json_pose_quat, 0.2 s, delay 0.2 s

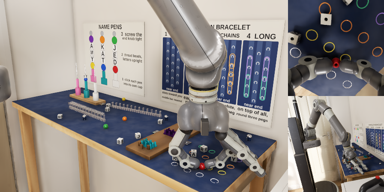R 381 -489 7, 12 0 -99, 46 -88 5, 10, tips 0 -18 158, 30 122 160, 0 15 161, -30 124 157. Base. Camera -156 -706 336, 78 57 -26, 59 -81 0
{"arm": {"position": [0.381, -0.489, 0.007], "rotation": [0.013, 0.969, 0.240, 0.056], "gripper": 0.010, "thumb": [0.000, -0.018, 0.158], "index": [0.030, 0.122, 0.160], "middle": [0.000, 0.015, 0.161], "ring": [-0.030, 0.124, 0.157]}, "base": [0.000, 0.000, 0.000]}

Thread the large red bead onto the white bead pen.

{"arm": {"position": [0.380, -0.487, 0.015], "gripper": 0.000, "thumb": [0.000, -0.015, 0.157], "index": [0.030, 0.114, 0.166], "middle": [0.000, 0.010, 0.158], "ring": [-0.030, 0.114, 0.165]}}
